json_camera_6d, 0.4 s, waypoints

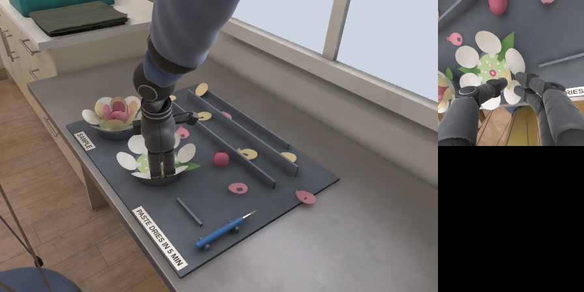R -139 39 850, -10 60 80, 23 79 -57, 13, tips 0 -18 177, 15 17 179, -15 17 178. Base. Camera 634, 3 -80 -60
{"arm": {"position": [-0.139, 0.039, 0.850], "rotation": [0.969, -0.126, 0.213, 0.227, 0.792, -0.567], "gripper": 0.013, "thumb": [0.000, -0.018, 0.177], "index": [0.015, 0.017, 0.179], "middle": [-0.015, 0.017, 0.178]}, "base": [0.000, 0.000, 0.000]}

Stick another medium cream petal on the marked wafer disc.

{"arm": {"position": [-0.112, 0.017, 0.840], "rotation": [0.966, -0.127, 0.223, 0.235, 0.786, -0.572], "gripper": 0.019, "thumb": [0.000, -0.021, 0.177], "index": [0.015, 0.020, 0.179], "middle": [-0.015, 0.020, 0.178]}, "base": [0.000, 0.000, 0.000]}
